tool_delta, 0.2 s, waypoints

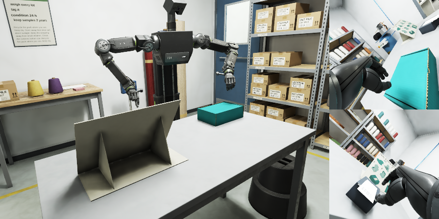R -179 327 1213, 19 81 -56, 27 -59 -76, 16, tips 13 19 104, 13 58 105, 5 37 61, -8 34 54, -18 33 49. L 410 300 1400, -7 93 -37, 18 38 91, 13, tips 13 -27 104, 17 -52 105, 4 -52 105, -11 -53 102, -23 -54 92. Base. Camera 1281, -2 29 96, 100 5 0

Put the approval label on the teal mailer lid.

R500500500500500500506t499497500i500506500m499500501r500500501l500499501 L500500500t500500501i500500500m500500500r500501500l500500500 B500500500
